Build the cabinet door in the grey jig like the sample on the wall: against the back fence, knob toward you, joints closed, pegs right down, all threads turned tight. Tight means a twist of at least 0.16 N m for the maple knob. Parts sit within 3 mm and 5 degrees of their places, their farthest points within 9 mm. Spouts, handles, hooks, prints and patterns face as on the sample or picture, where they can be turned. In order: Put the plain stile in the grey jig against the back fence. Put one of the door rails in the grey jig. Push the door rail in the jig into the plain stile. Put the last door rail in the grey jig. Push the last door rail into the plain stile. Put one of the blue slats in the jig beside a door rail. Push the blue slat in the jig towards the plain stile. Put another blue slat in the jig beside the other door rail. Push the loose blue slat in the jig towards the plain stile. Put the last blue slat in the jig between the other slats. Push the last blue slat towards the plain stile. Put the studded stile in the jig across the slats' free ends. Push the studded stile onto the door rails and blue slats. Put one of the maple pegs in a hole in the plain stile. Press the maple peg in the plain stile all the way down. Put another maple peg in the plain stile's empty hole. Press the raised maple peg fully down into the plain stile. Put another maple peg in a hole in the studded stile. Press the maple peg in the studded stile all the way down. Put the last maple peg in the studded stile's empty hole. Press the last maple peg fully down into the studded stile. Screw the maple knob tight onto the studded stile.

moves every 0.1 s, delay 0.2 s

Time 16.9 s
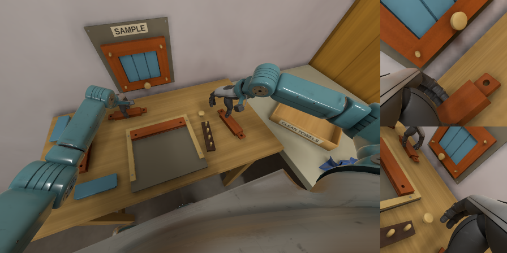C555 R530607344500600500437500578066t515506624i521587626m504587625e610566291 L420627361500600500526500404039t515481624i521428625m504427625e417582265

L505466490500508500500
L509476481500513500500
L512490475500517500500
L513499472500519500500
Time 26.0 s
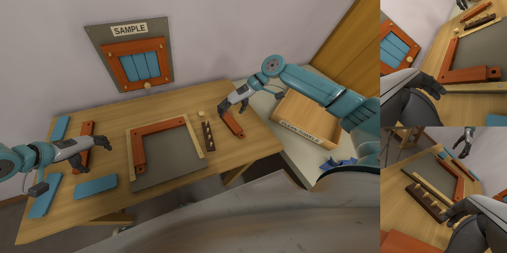C555 R546614345500600500403500476071t515504624i522590626m504590625e607565296 L417610293500600500459500409075t515498624i521408626m504408625e379579208

R505513500500489500500 L476496510500481500500
R502518500500495499500 L478496510500483500500
R501513500 L483496507500487501500
R500505500 L488497505500491501500
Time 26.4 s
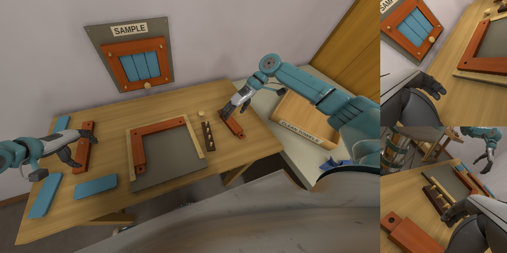C555 R549620345500600499410500457071t515504624i522590626m504590625e603568298 L406608298501600500489500401075t515498624i521408626m504408625e379579209

R500501500501500500500 L494499502500495500500
R500500500
hold
hold
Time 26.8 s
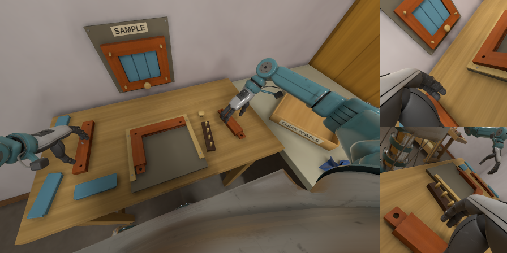C555 R549621345500600500410500457071t515504624i521590626m504590625e603568298 L402607300501600500498500400075t515498624i521408626m504408625e379580210

R499506500t500503500i500498500m500497500
R498511499t500506500i500496500m500495500
R498513499m500495500
R499513499t500505500i500496500m500495500
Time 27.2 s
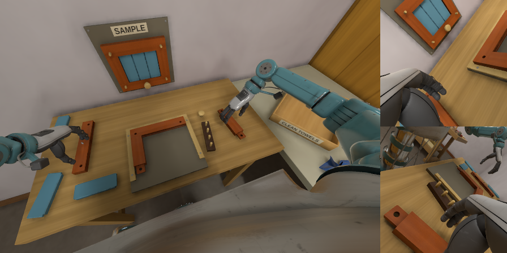C555 R548624345500600500410500457064t515508624i521587626m504586625e603569297 L403607300501600500497500400075t515498624i521408626m504408626e379580210

R500513499t500504500i500496500m500495500
R500511500t500504500i500496500m500495500
R500506500t500504500i500495500m500495500
R500502500t500504500i500495500m500495500
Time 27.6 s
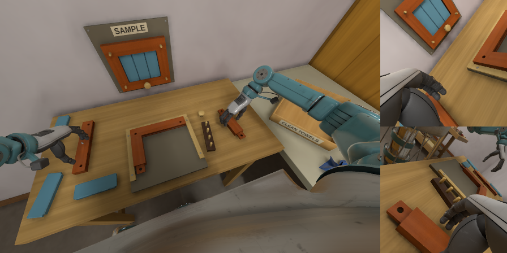C555 R548629344500600500410500457055t515512624i521583626m504581625e601571297 L403607300501600500497500400075t515498624i521408626m504408625e379580210

Rt500504500i500495500m500495500
Rt500504500i500495500m500495500
Rt500504500i500495500m500495500
Rt500504500i500495500m500499500
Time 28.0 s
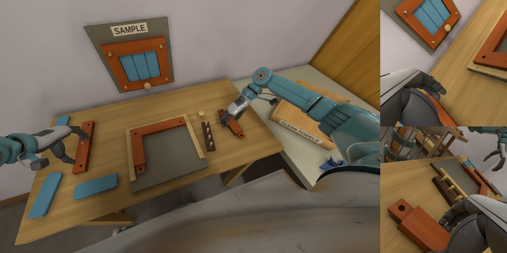C555 R548629344500600500410500457045t515516624i521577626m504575625e601571297 L403607300501600500497500400075t515498624i521408626m504408625e379580210

Rt500499500i500494500m500501500
Rt500501500i500499500m500499500
Rt501514498i499492498m500495499
Rt502527494i499485496m500491498
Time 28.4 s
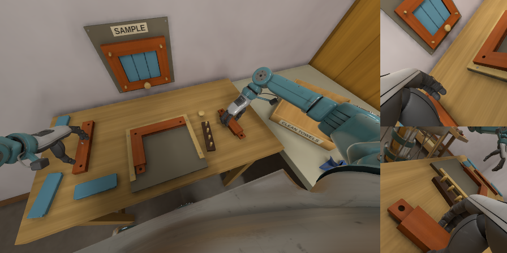C555 R548629344500600500410500457043t515516625i521573626m504574625e601571297 L403607300501600500497500400075t515498624i521408626m504408625e379580210

R500499500t503535489i499479493m500488496
R500491500
R499481500t503534489i499477493m501487496
R494471497
